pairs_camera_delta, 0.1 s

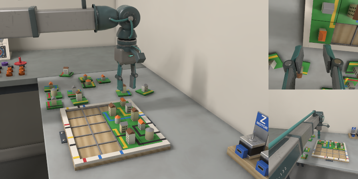R -27 -16 881, -2 93 38, -86 17 -47, 36. Base. Camera 404, 2 -93 -38

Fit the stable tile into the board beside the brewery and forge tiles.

position x=+28 y=-25 z=+63 rotation rx=+0.1 ry=-5.5 rz=-2.3 | base forward=+0 left=+0 turn_left=+0.0
